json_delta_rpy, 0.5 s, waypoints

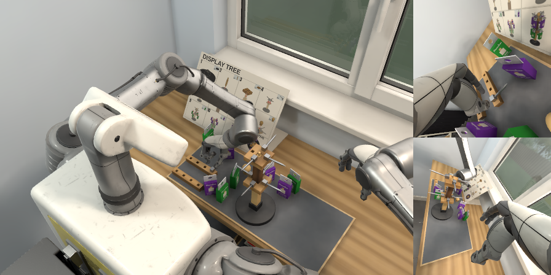R 569 -244 352, 0 0 -100, 64 77 0, 82, tips 11 2 134, 26 99 135, 7 100 135, -11 43 71. L 568 243 78, -31 1 -95, 1 -100 -1, 9, tips 16 -33 134, 16 -69 136, 7 -47 80, -11 -43 71. Base. Camera -141 -380 1192, 51 47 -72, 63 -77 -5

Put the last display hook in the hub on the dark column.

{"right": {"position": {"x": -0.1, "y": -0.1, "z": 0.0}, "thumb": {"thumb_x": 0.2, "thumb_y": -0.6, "thumb_z": 0.0}, "index": {"index_x": 0.0, "index_y": -0.1, "index_z": -0.1}, "middle": {"middle_x": 0.0, "middle_y": 0.1, "middle_z": 0.0}, "ring": {"ring_x": 0.0, "ring_y": -0.1, "ring_z": 0.0}}, "left": {"position": {"x": -0.2, "y": 0.3, "z": -30.2}, "rotation": {"roll": 0.0, "pitch": 0.0, "yaw": 0.4}, "grip": 0.08, "thumb": {"thumb_x": -0.2, "thumb_y": -0.3, "thumb_z": 0.4}, "index": {"index_x": -0.4, "index_y": -0.1, "index_z": 0.0}, "middle": {"middle_x": -0.1, "middle_y": 0.1, "middle_z": 0.4}, "ring": {"ring_x": 0.0, "ring_y": 0.0, "ring_z": 0.3}}, "base": {"forward": 0.1, "left": 0.0, "turn_left": 0.0}}
